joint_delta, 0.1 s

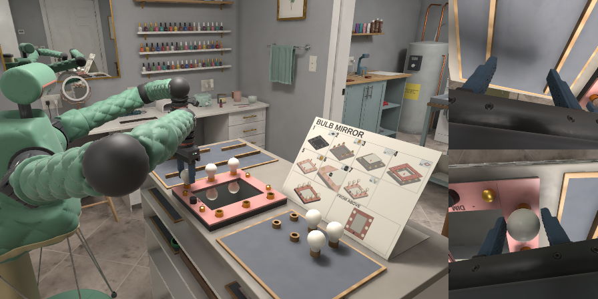R joints -48 121 60 131 110 -83 -134, 556 -255 66, 0 0 -100, -34 94 0, 53. L joints 103 32 -80 116 -73 100 -83, 610 7 132, 0 0 -100, 18 -98 0, 78. Torso joints 489. Base. Camera 308 -1269 552, 34 87 -35, 93 -37 -2

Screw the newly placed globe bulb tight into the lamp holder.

R501499500502496502501485 B500500500
